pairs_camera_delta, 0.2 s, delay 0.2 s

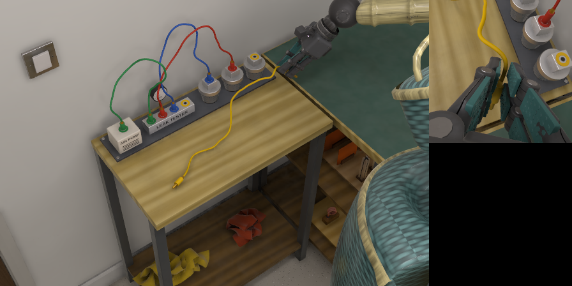R 207 -214 1832, -60 57 56, -6 -73 68, 12. Camera 1389, -2 -65 -76

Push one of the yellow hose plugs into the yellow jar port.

position x=-13 y=-46 z=+6 rotation rx=-0.1 ry=-8.3 rz=+16.4 grip=-12
